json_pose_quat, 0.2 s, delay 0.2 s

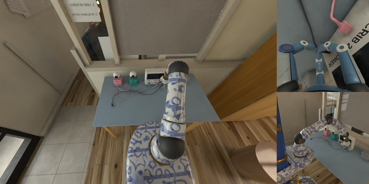R 662 -173 34, 33 -2 -94, 94 -5 33, 21, tips 0 -30 133, 7 -11 132, -8 -10 132. Base. Camera 12 144 786, 60 -5 -80, -9 -100 0
{"arm": {"position": [0.662, -0.173, 0.034], "rotation": [0.122, 0.716, 0.678, 0.114], "gripper": 0.021, "thumb": [0.000, -0.030, 0.133], "index": [0.007, -0.011, 0.132], "middle": [-0.008, -0.010, 0.132]}, "base": [0.000, 0.000, 0.000]}

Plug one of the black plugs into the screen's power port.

{"arm": {"position": [0.665, -0.170, 0.038], "rotation": [0.123, 0.716, 0.678, 0.115], "gripper": 0.005, "thumb": [0.000, -0.029, 0.133], "index": [-0.004, -0.003, 0.128], "middle": [0.004, -0.003, 0.129]}}
